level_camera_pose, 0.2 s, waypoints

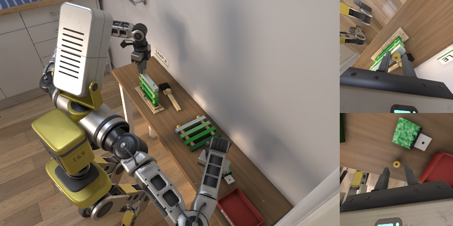R 184 924 471, 0 100 0, 88 0 -47, 38. L -120 809 992, 0 100 0, 43 0 90, 30. Base. Camera 973, 2 76 65, 100 -2 0
R546731368500600500588500453038 L470702498500600500543500590030 B500500500

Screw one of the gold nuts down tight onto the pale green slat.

L470702498500600500492500600030
